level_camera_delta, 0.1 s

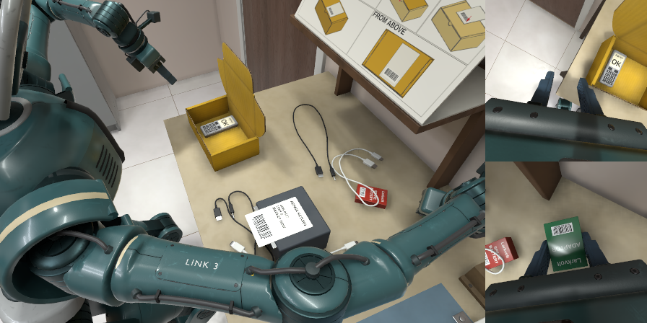R 365 592 337, 23 88 41, 88 0 -48, 51. L -249 484 754, 34 91 26, 60 0 -80, 40. Base. Camera 624, -6 75 66, 100 8 0

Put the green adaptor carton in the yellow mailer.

R463480504500507500494 L500500500 B500500500
